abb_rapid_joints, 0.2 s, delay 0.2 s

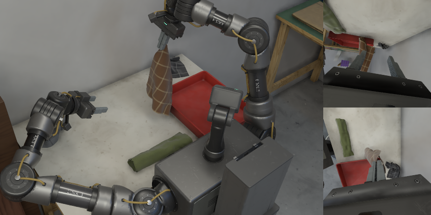R joints 165 4 -138 72 -59 78 -118, 483 -120 354, 17 19 -97, 98 9 19, 2. L joints 115 53 -89 109 -42 34 88, 518 148 174, 13 -83 -54, 99 10 9, 62. Torso joints 455. Base. Camera -474 658 1212, 56 -46 -69, -61 -79 3
T_ROB_R: MoveAbsJ [164.7,4.2,-138.4,72.3,-59.2,77.7,-118.2], vmax, fine, tool0;
T_ROB_R: g_MoveTo 2.2;
T_ROB_L: MoveAbsJ [114.8,53.0,-88.8,108.6,-41.8,34.2,88.1], vmax, fine, tool0;
T_ROB_L: g_MoveTo 62.4;
Set_torso [455.5];
Set_base [0.0,0.0,0.0];

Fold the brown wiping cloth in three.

T_ROB_R: MoveAbsJ [165.5,6.4,-137.9,73.9,-52.8,78.8,-126.0], vmax, fine, tool0;
T_ROB_R: g_MoveTo 0.5;
T_ROB_L: MoveAbsJ [111.7,53.6,-86.9,112.0,-37.2,34.2,91.1], vmax, fine, tool0;
T_ROB_L: g_MoveTo 57.1;
Set_base [0.1,0.0,0.0];
